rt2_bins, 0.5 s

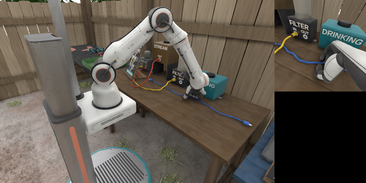R 648 -135 -2, -2 43 -90, 100 4 0, 9, tips 25 45 154, 25 89 156, 9 62 105, -15 57 93, -31 55 84. Base. Camera -252 -659 579, 55 69 -48, 78 -63 -1

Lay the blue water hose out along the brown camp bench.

0 128 128 128 128 128 128 255 128 134 127 129 121 126 128 128 124 128 128 125 129 129 125 128 128 128
